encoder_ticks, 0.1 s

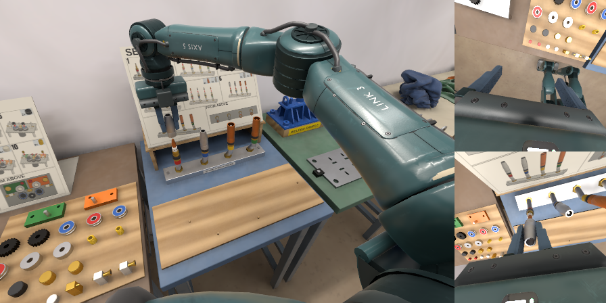R joints 103 11 -101 56 -75 90 -135, 583 -78 1015, 0 0 -100, -2 -100 0, 24. L joints 5 107 11 124 113 -94 36, 314 364 1067, 0 0 -100, 0 -100 0, 110. Torso joints 379. Base. Head -24 41. Camera 106 -34 1316, 69 -31 -65, -41 -91 0
3214,2176,902,2683,1192,3073,509,24,2103,3261,2178,3463,3333,983,2458,110,379,0,0,2048,1775,2513

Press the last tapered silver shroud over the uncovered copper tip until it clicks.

3192,2180,894,2694,1180,3049,515,15,2103,3261,2178,3463,3333,983,2458,110,379,0,0,2048,1775,2513
